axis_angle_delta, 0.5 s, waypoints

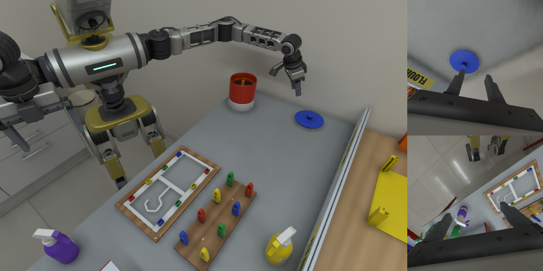R 356 -188 314, 0 0 -100, 0 100 0, 110. L 375 687 144, 17 30 -94, -87 50 0, 46. Base. Camera 874 -64 675, -62 35 -70, 52 86 -3

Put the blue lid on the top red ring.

right position: 0.0 0.0 0.0; rotation: -0.02 0.97 0.26 0.1
left position: 7.2 5.0 -6.0; rotation: 0.86 -0.50 0.03 8.7
base: 0.0 0.0 0.0
